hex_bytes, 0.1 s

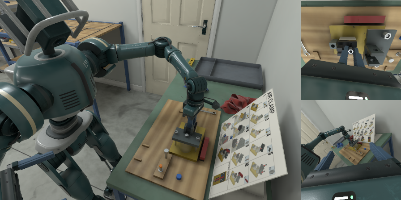R -235 393 231, 84 7 53, 49 30 -82, 110. L 171 587 599, 0 100 0, -60 0 -80, 17. Base. Camera 1542, -2 60 80, 100 3 0

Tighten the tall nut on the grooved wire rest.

800800800800800800000800800800800801576D7F800800800
